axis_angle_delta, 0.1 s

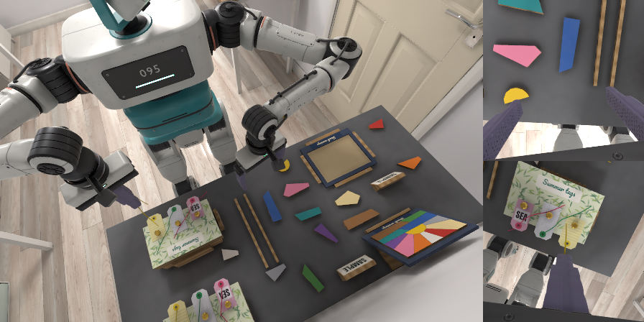R 382 -156 1034, 0 0 -100, 29 -96 0, 0. L 378 190 908, 0 0 -100, 26 -96 0, 128. Base. Camera 680 73 1598, -47 10 -88, 36 93 -9

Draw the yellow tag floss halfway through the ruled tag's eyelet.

right gripper: 0.0
left position: 0.0 0.0 0.0
base: 0.0 0.0 0.0
